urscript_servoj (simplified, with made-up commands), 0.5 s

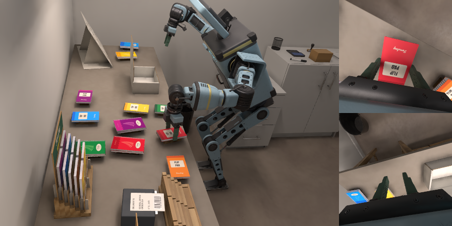R joints 153 62 -93 127 -76 95 -113, 427 -266 180, 22 0 -98, 2 100 1, 38. L joints 130 72 -95 78 91 -92 19, 519 558 40, -1 1 -100, -22 97 1, 75. Torso joints 311. Base. Camera 807 1685 882, -19 -82 -53, -98 17 10
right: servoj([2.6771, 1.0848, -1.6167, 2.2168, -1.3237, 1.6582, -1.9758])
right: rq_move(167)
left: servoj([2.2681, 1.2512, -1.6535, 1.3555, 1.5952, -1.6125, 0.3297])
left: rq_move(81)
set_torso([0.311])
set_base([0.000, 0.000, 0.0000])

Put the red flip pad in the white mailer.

left: servoj([2.4265, 1.1990, -1.6214, 1.3693, 1.6236, -1.7958, 0.4658])
left: rq_move(104)
set_base([0.000, 0.000, -0.0002])
